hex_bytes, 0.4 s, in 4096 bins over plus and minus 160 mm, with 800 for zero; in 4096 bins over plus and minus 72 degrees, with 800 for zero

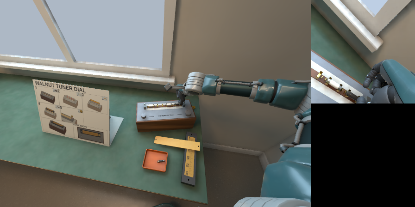R 127 482 474, -1 100 0, -8 0 100, 9, tips 18 30 107, 18 64 108, 6 43 74, -10 40 66, -21 39 59. Base. Camera 1432, 0 73 68, 100 0 0

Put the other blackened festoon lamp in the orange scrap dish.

7F77F495F800800800EBE80081B8008087E1800800800800800800800800800800800800800
